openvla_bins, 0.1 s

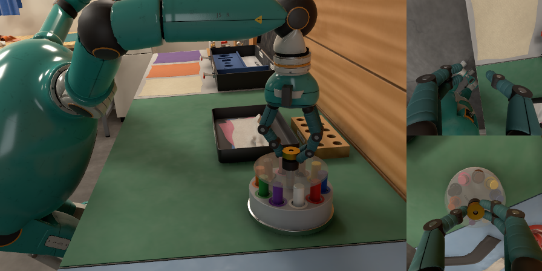R 157 27 672, 8 91 41, 92 10 -39, 20, tips 0 -18 145, 12 17 146, -12 21 146. L -289 -382 1417, 8 91 41, 98 0 -18, 42, tips 0 30 146, 12 -29 147, -12 -29 146. Base. Camera 433, -7 -91 -40

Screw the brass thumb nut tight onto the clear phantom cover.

128 128 128 130 150 139 11 128 128 128 128 128 128 128 128 128 128 128 128 128 128 128 85 128 128 128 128 128 128 128 128 128 128 128 128
